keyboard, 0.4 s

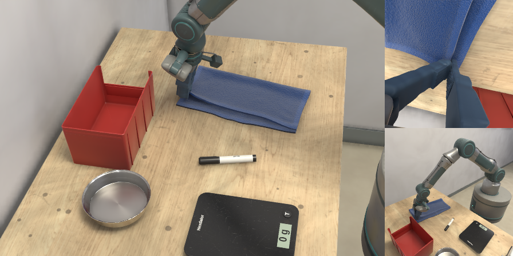R -67 933 1137, -14 97 18, -38 12 -92, 0. Camera 1867, -3 68 73, 100 5 0

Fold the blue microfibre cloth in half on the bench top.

> a1 f2 s5
